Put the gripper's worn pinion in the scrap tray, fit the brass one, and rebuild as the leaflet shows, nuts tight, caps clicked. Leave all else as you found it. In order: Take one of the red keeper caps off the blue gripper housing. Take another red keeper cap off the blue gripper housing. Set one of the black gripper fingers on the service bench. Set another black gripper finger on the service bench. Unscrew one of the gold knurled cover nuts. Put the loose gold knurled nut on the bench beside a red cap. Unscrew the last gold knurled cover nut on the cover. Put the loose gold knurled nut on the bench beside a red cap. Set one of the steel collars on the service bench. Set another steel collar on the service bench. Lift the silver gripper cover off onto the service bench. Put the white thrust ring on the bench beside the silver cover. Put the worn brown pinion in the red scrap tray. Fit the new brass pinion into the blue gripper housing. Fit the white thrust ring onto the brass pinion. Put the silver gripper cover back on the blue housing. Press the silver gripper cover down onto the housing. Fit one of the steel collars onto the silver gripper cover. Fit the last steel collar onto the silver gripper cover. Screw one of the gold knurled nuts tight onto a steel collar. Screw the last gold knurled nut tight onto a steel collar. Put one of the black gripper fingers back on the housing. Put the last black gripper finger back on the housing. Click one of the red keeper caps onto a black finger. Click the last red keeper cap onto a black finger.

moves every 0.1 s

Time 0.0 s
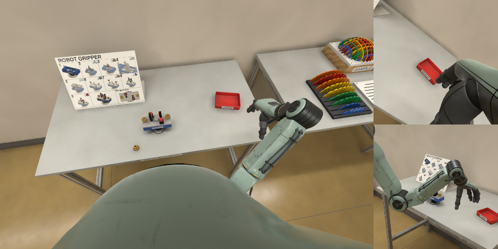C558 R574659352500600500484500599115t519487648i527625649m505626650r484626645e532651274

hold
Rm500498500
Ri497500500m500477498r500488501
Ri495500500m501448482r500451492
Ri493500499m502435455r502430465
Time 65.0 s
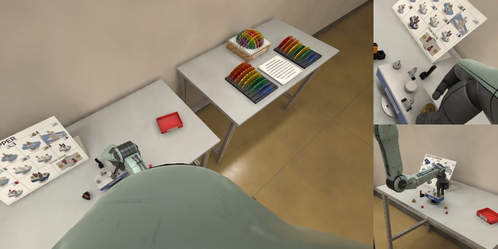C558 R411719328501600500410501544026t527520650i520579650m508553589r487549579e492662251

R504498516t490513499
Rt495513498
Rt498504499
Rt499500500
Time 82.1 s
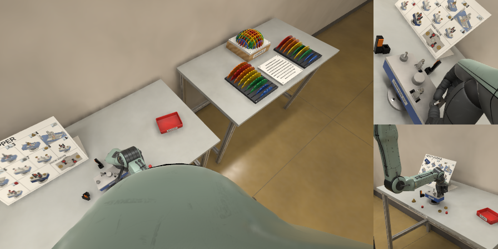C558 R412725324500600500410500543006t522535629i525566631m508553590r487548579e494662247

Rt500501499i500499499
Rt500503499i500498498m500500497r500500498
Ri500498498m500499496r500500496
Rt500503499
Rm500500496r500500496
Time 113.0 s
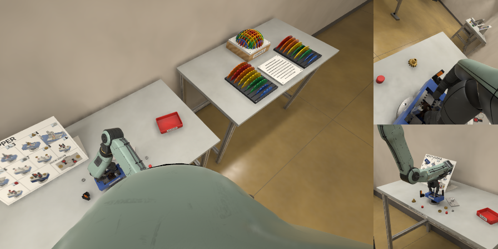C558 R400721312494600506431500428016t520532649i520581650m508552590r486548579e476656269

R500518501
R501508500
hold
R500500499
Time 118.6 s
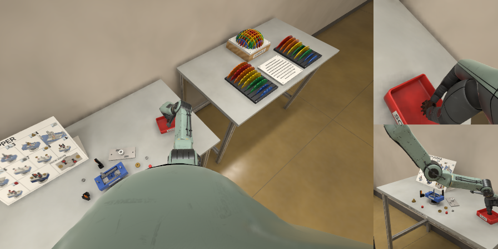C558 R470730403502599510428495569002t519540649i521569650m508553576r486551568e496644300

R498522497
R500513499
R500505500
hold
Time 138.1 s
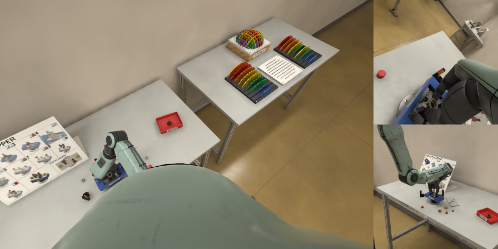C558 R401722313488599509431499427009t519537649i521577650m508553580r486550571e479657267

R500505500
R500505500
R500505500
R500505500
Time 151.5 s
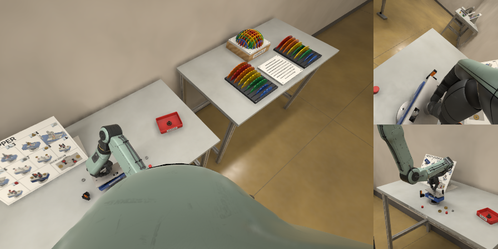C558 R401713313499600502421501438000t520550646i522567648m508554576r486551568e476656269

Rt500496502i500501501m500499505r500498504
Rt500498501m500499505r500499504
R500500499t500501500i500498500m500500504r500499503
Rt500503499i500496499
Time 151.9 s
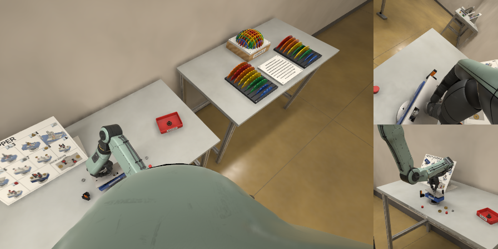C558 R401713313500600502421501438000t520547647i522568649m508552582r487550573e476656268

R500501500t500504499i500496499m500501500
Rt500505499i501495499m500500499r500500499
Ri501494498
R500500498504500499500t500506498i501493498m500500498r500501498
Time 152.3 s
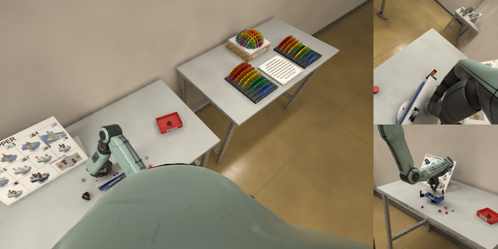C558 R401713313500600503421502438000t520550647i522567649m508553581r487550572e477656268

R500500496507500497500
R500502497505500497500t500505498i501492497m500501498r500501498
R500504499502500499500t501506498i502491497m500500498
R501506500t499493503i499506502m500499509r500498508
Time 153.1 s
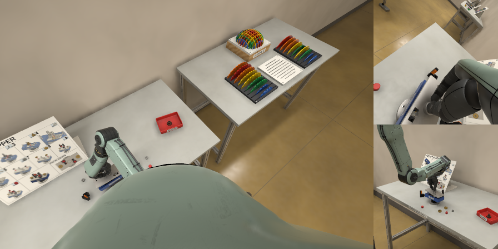C558 R401713312503600509421508439000t521550649i521571650m508552590r487548579e477657266

R500502500t500509496i502487496m500500496r500500497
Rt501516493i503481493
Rt501514494i502485495r500500497
R500500500t500503498i501494498m500499500r500500499
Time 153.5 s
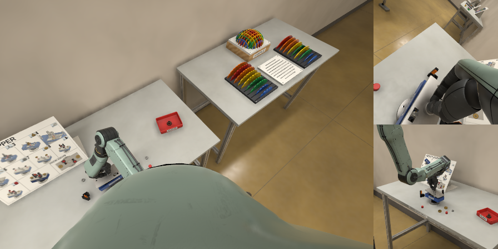C558 R400713312503600509421508439000t520552647i522566649m508552586r487548576e477657266

R500499500t500487501i499508501m500500502r500500502
R500499501499500501500t500478502i498517501m500500503r500500503
R500499501498500501500t500479501i498518501r500500503
R500499501498500501500t499487501m500500502
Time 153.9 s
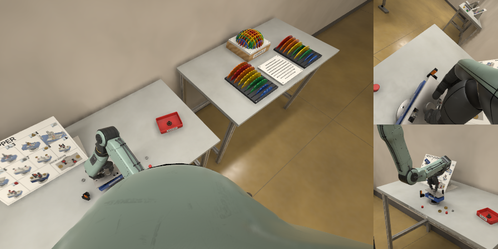C558 R400712312502600507421506439016t520532649i520582650m508552589r487548579e477657266

R500499501498500501500i499504500
R500500501498500501500
R500500501498500501500
R500500501498500501500
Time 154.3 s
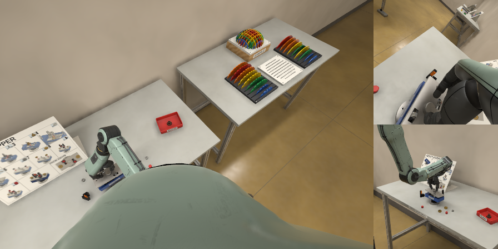C558 R400712312500600504421503438020t519529649i520584650m508552590r487548580e477657267

R500500501498500501500
R500500501498500501500
R500500500498500501500
R501500500498500501500
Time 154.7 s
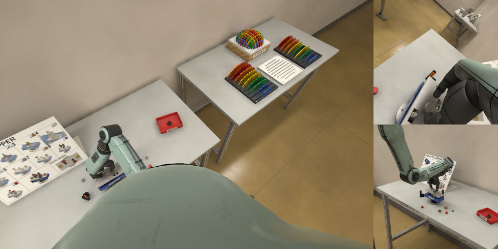C558 R400713312499600501421500438020t519529649i520584650m508552590r487548580e477656268

R501500501498499501500
R500500501498499501500
R500500500498500500500
R500500500
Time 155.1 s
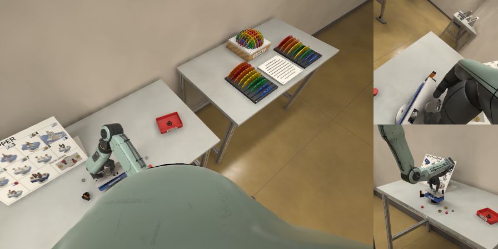C558 R400713313498600498422497438020t519529649i520584650m508552590r487548580e476656269

hold
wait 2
R501501500
R501504500
R501506500
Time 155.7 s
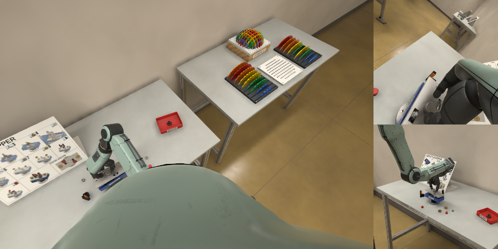C558 R400713313498600498422497438020t519529649i520584650m508552590r487548580e476656270

R500506499
R500505499
R500504500
R500504500
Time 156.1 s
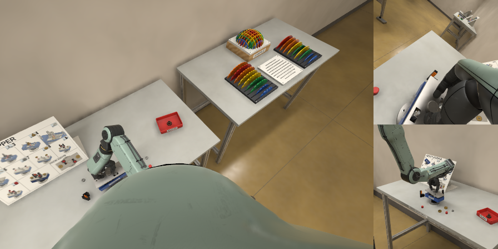C558 R400715313498600498422497438020t519529649i520583650m508552590r487548580e476656270

R500505500
R500506500
R500507501
R501508501
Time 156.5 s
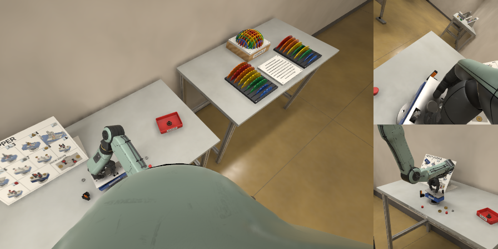C558 R400716313497600498422497438020t519529649i520583650m508552590r487548580e476656270

R500506500
R500502500
R500502500
R500503500
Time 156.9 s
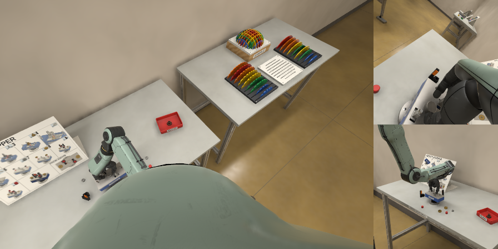C558 R401718312498600498422497438020t519529649i520584650m508552590r487548580e476656270

R500504500
R500504500
R500503500
R500503500
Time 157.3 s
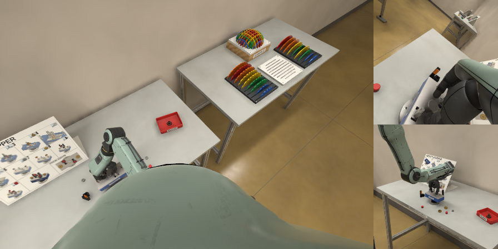C558 R401720312498600498422497438020t519529649i520584650m508552590r487548580e476656270

R500502500
R500502500
R500503500
Rt501499500
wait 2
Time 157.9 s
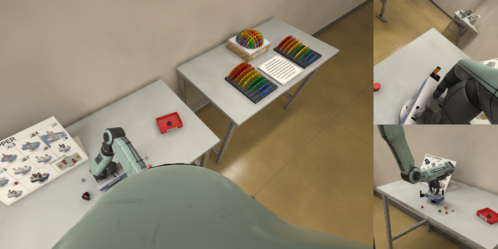C558 R400720313498600499422498438020t519529649i520584650m508552590r487548580e476656270

R500498499
R500493499
R500487500
R501483500
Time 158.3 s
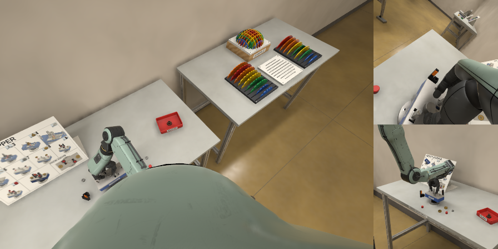C558 R401716312498600499422498438021t520528649i520584650m508552590r487548580e476656269

R501480500
R500480500
R500487500
hold
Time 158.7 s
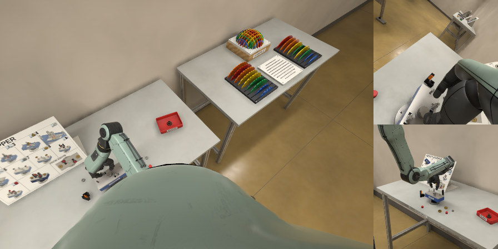C558 R401709312498600499422498438021t520528649i520584650m508552590r487548580e476656269

hold
hold
hold
Rt499496501i499506502
Rt499483502i499520502
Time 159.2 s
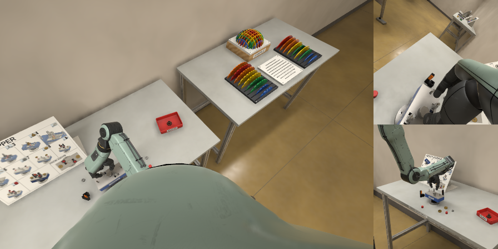C558 R401710312498600498422497438025t520526649i519587651m508552590r487548580e476656269

Rt500469501i500530501
Rt500465498i500532497
Rt501474496i501522496
Rt500487497
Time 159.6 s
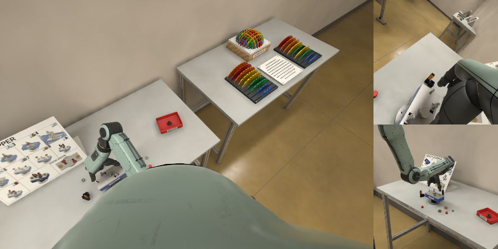C558 R401710312498600498422497438078t520490648i519621650m508552590r487548580e476656269

hold
hold
hold
R490494501500501500500t500502501i500498501
R478489502500502500500t500505501i500494501
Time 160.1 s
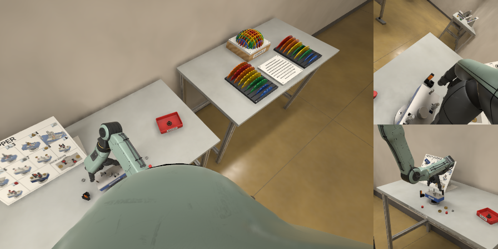C558 R399709312498600498421497438081t519487648i520622649m508552590r487548580e475656270

R466491503500506500500t500508501i500491500
R457496503500510500500t500510501i500490500
R453498503500513500500t500510501i500490500
R452499504501515500500t500507500i500490500
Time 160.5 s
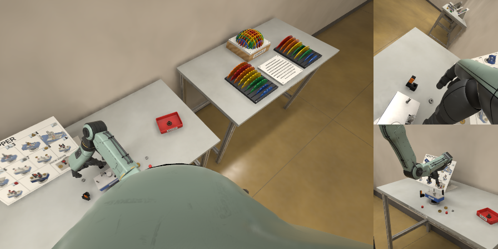C558 R382706314499600498414498450064t519498650i520610650m508552590r487548580e467652274

R453503504501516500500t500505499i500489496
R456509503501516501500t500503498i500489490
R463521503501517501500t500506499i501490485
R471533502501516501500t500508499i502491484
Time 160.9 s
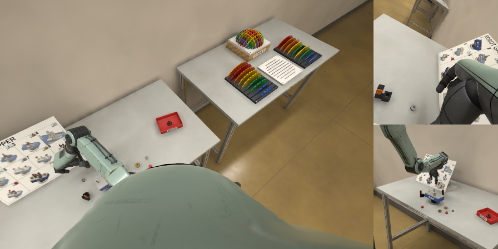C558 R363711315500600499404500472050t520505649i520594640m508552590r487548580e457647275

R481540501501514501500t500509496i502491490
R489541501501512501500t501510489i502491496
R496535500501509501500t502511482
R499525500501506501500t502510484i501495500
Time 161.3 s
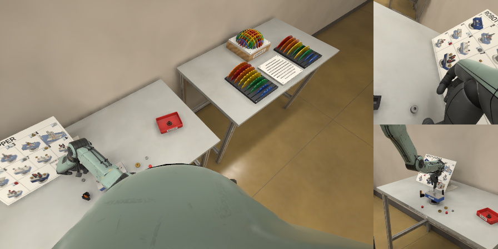C558 R357728315500600499401500490030t521518638i523583631m508552590r487548580e452645276

R501513500t501510490i500495500
R501504500t500510497
Rt500509499
hold
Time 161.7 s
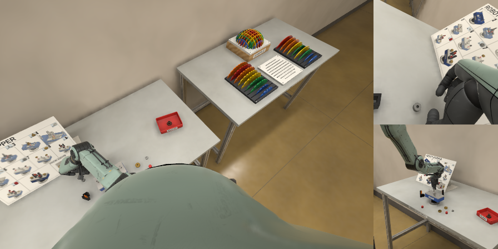C558 R357731315500600499400500492016t522530629i523579631m508552590r487548580e452645276

Rt500501500
Rt500501500
R500503497t500501500
R500510492t501500499i501498499m500500499
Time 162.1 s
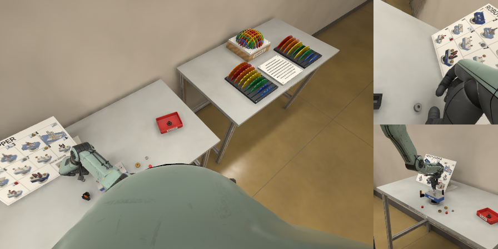C558 R357732314500600499400500492013t522533629i523579631m508552590r487548580e452645275

R501517489t500501500i500500499m499500500
R501523490501500500500i500501500
R501524493i500501501
R500518497
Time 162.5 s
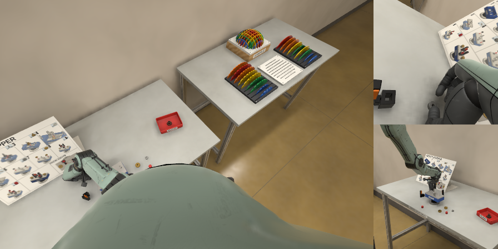C558 R357742311500600500400500492012t522534629i524579631m507552590r487548580e450643275

R499510500m501500500
R500504500
hold
hold
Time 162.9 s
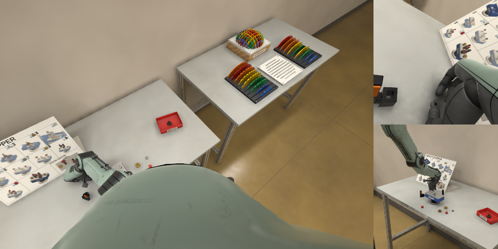C558 R357744311500600500400500492012t522534629i524579631m508552590r487548580e447641277

Rt500503500i500497500
Rt500505500i500495500
R500499500i500495500
Ri500494500
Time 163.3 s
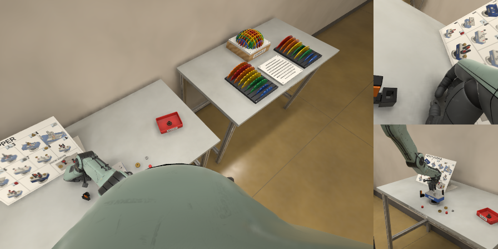C558 R357744311500600500400500492006t522538629i524574631m508552590r487548580e448642276

Ri500494500
Rt500501500i501494500
Rt500502500i501494500
Rt500499499i500498499
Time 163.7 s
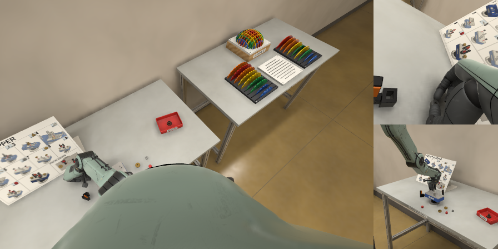C558 R357743311500600500400500492003t522539629i524569632m508552590r487548580e448642277

Rt501502498i501497497m500500497r500501498
Rm500499496r500500496
Rt501505499i501497499
Rm500500496r500500497
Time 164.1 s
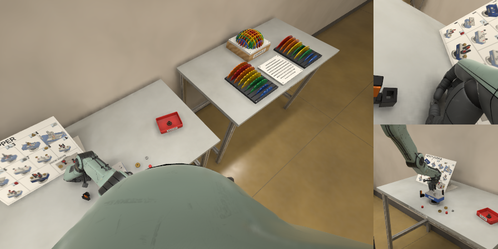C558 R357744311500600500400500492003t522538629i525568631m508551586r487548576e448642276

R500497500m500500496r500500497
R500491500i500496498r500501497
R500484500500501500500t500504498m500501497r500501497
R501476500500502500500
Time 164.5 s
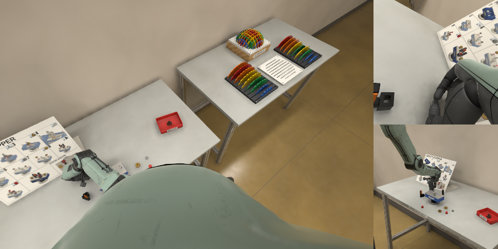C558 R357738311500600500400500493003t522539629i524569632m508552581r487549572e451645274

R501470500500502500500
R503467499500505500500
R505467499500509500500
R507467498499510499500
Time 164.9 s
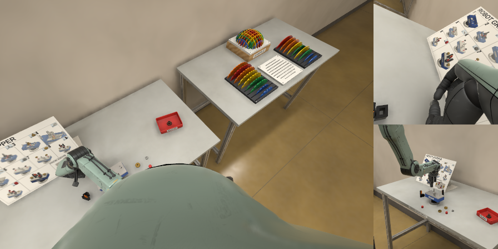C558 R359724310499600501400499503003t522539629i524569631m508553581r487550572e459651268

R510467497499512499500
R515467497500514500500
R524473495500515500500
R533481492500516499500
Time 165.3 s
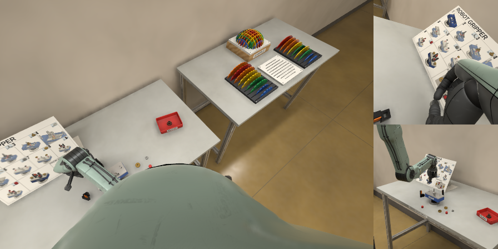C558 R367711308499600500403499524003t522539629i524569631m508553581r487550572e469656261

R540490489500516499500
R544498489500514499500
R540508490500510499500
R532517493500506499500
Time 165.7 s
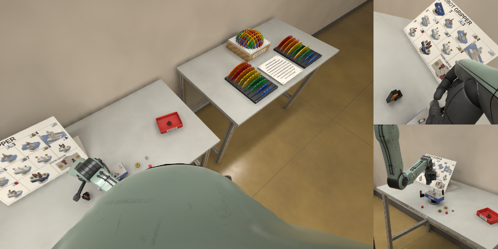C558 R385711304499600501409499542003t522539629i524569631m508553581r487550572e485661250

R519520496499503500500
R507517499
R500511500500500499500
hold
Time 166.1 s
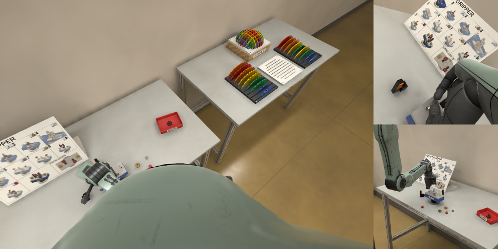C558 R388717303500600500410500543003t522539629i524569631m508553581r487550572e490662248

hold
hold
hold
R500501501502500501500
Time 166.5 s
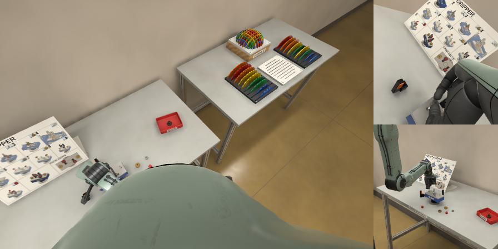C558 R388717304500600501410499543003t522539629i524569631m508553581r487550572e489662248

R499503501
R500505500501500501500
R500505500
R501505500
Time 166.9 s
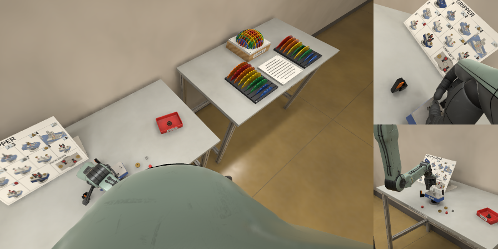C558 R388719304498600502410498543003t522539629i524569631m508553581r487550572e490662247

R500505500
R500505500
R500505500
R500505500
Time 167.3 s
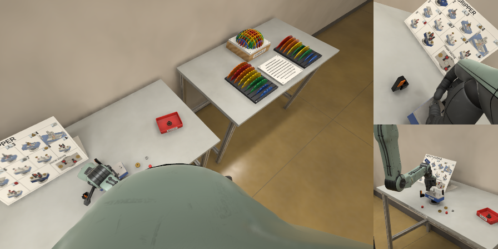C558 R388721304498600502410498543003t522538629i524569631m508553581r487550572e490662247

R500505500
R500505500
R500505500
R500505500
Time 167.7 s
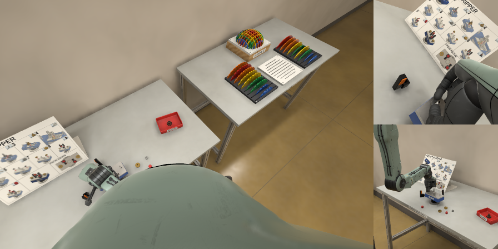C558 R388724304498600502410498543003t522538629i524569631m508553581r487550572e490662247

R500504500
hold
hold
Rm500500499r500501499
